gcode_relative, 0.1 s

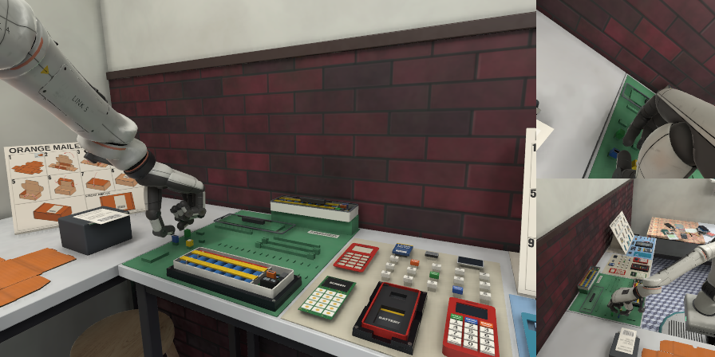R 613 317 31, 7 0 -100, 100 -7 7, 0, tips 25 51 154, 26 82 156, 9 62 105, -14 57 94, -30 55 85. Base. Camera 97 -271 309, 83 53 -20, 53 -85 -3

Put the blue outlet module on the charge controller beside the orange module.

G91 G1 X0.0 Y-0.1 Z-4.8 A0.0 B0.0 C0.0 S0.0
